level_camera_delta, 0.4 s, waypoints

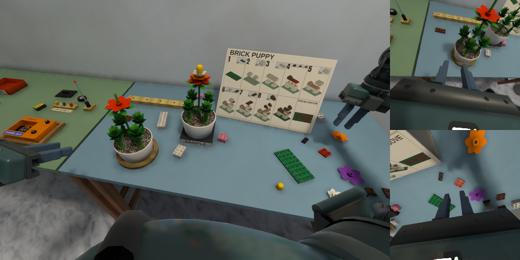R 490 369 399, -13 99 -9, 92 9 -37, 23. L -329 316 249, 28 61 74, 94 -1 -35, 30. Base. Head -19 45. Camera 497, 0 71 71, 100 0 0

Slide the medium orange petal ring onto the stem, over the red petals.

R603579559509529482500 L500500500 B500500500
